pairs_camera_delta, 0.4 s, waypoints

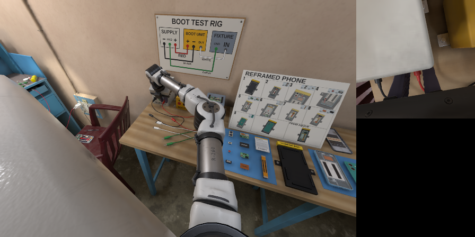R -86 -111 849, 12 46 88, 95 22 -24, 20. Base. Camera 550, 0 -73 -68

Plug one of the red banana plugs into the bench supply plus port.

position x=-5 y=-3 z=-37 rotation rx=+0.8 ry=-4.4 rz=-4.0 | base forward=+0 left=+0 turn_left=+0.0
